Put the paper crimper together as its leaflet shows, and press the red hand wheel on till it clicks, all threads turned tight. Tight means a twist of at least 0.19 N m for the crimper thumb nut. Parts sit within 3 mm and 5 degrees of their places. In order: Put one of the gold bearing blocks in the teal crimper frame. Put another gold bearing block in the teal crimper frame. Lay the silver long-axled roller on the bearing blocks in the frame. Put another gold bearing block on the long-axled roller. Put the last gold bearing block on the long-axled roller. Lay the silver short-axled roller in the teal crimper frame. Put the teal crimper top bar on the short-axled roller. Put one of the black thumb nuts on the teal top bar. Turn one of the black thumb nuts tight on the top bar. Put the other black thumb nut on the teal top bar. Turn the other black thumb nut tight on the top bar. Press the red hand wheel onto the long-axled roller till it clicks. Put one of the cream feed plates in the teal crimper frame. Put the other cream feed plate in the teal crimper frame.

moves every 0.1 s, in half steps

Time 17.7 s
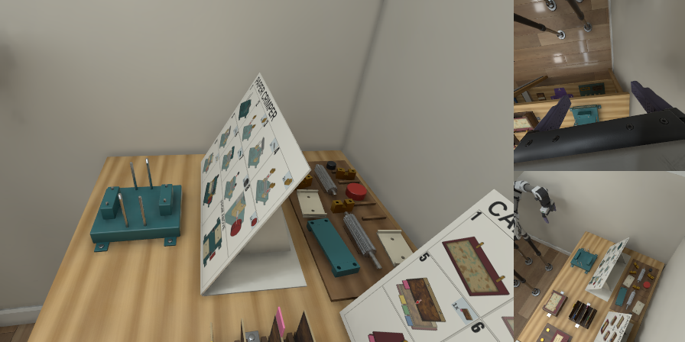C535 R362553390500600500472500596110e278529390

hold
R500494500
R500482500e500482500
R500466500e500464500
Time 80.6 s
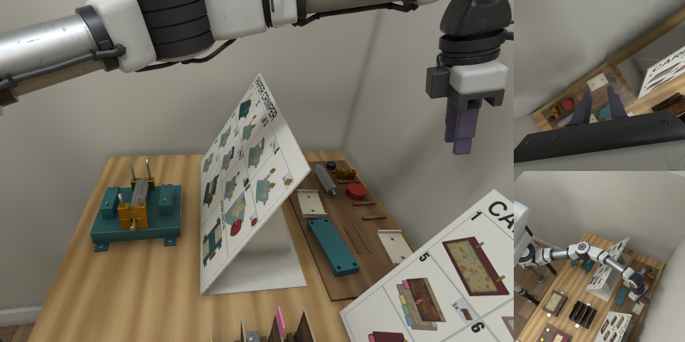C535 R578553353530595495480501402029e473518357

B503522507
B504529510
B505535511
B506538513
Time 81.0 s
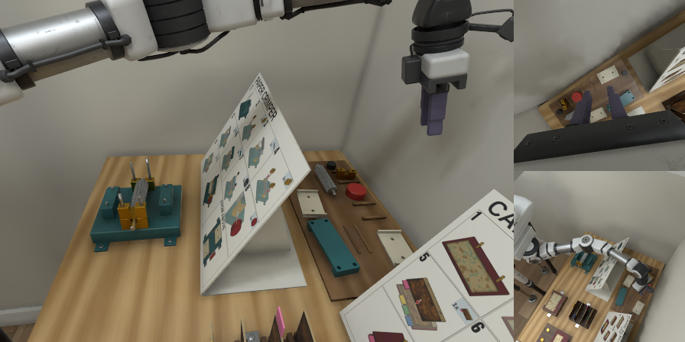C535 R575553370530595495483501402029e469518372

B506540514
B506541514
B505541514
B505539513
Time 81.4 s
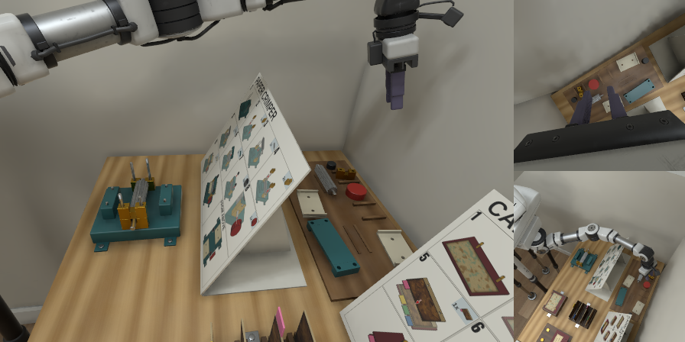C535 R569553395531595496486500401029e463518393

B505536512
B505530510
B503524508
B502517506
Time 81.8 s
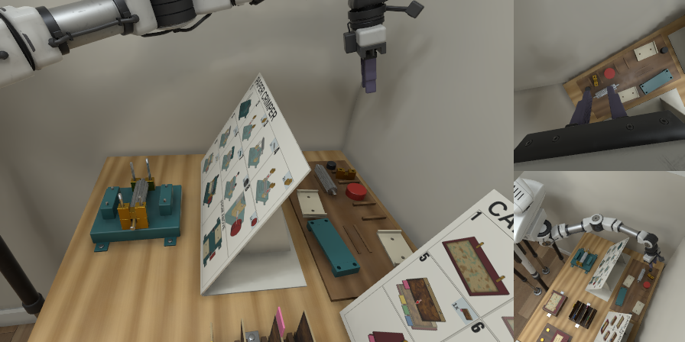C535 R564553415531595497489500401029e458519410

B501509503
hold
R502502498500500500500
R500500498
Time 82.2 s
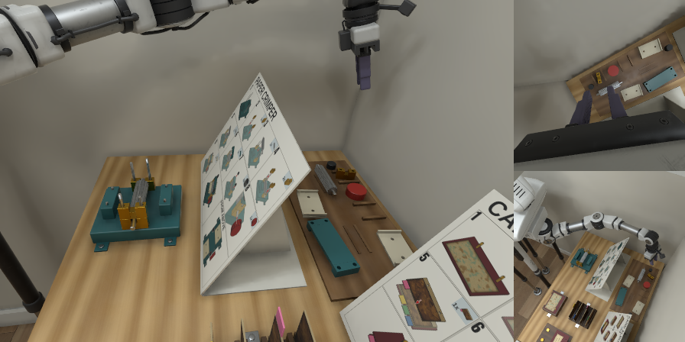C535 R563553418531595497490500401029e457519412

hold
hold
hold
hold
R500502500
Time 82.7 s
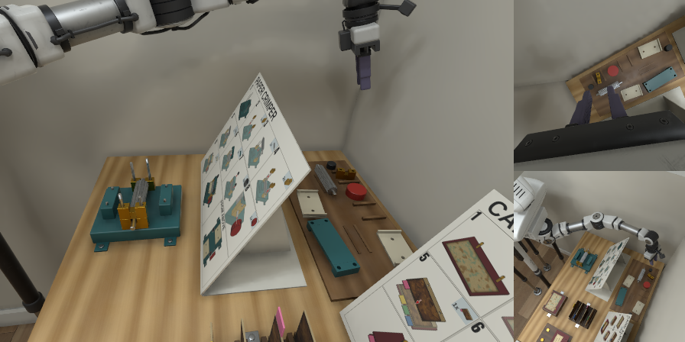C535 R562553418531595497490500401029e457519412

R502510496
R505524489498502502500e504502497
R510542481498506504500e511500489
R513558477497508506500e512504485
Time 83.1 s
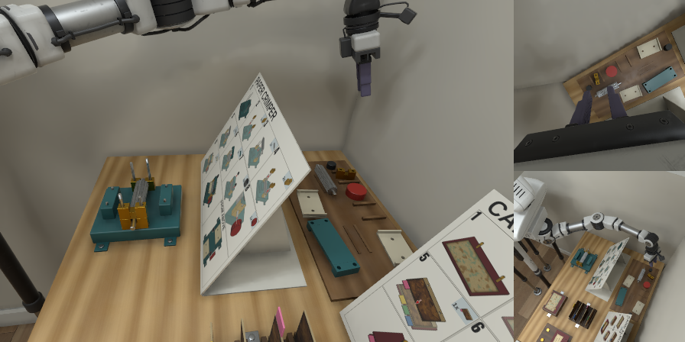C535 R564558416530595496488499401029e458519412

R515572476495506505500e514508484
R515582478493506505500e514504482
R512588483496504503500e516502482
R509588489498502502500e516504484
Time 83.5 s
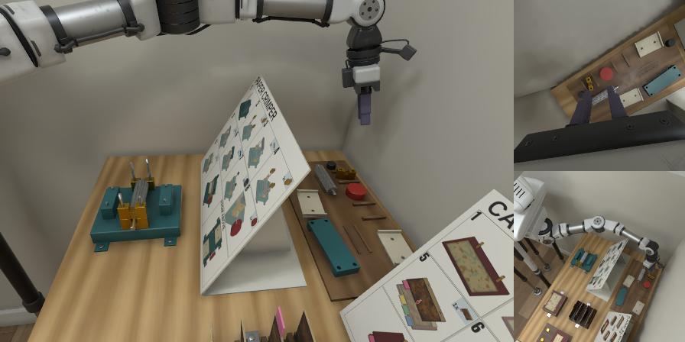C535 R567574412526596491484495401029e462520408

R508586497498500502500e516508482
R509580507498498500500e519508480
R508572517500496498500e514506482
R505562525502494496500e514504486
